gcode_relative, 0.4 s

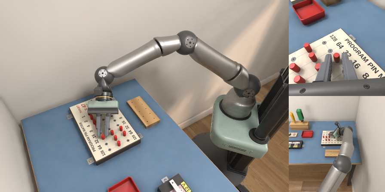R 565 467 869, -29 77 -57, 94 35 0, 18. Base. Camera 299 847 1499, 20 -69 -70, -95 -31 3

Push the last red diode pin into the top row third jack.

G91 G1 X-2.4 Y-1.1 Z40.3 A-1.1 B0.0 C0.0 S18.3
